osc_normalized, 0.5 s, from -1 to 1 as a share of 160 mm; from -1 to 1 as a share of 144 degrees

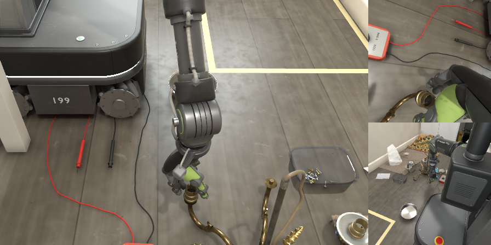R 327 -498 102, 44 -25 -86, -67 55 -50, 52, tips 16 16 113, 26 84 114, 6 85 114, -12 46 64, -26 44 58. Camera 267 -943 756, 6 70 -71, 100 -5 4

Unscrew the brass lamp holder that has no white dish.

[-0.001, 0.007, -0.009, -0.002, -0.002, -0.013, 0.07, 0.000, 0.058, 0.000, 0.000, -0.056, 0.002, -0.003, -0.053, -0.001, 0.000, 0.000, 0.000, 0.000, 0.000, 0.000]
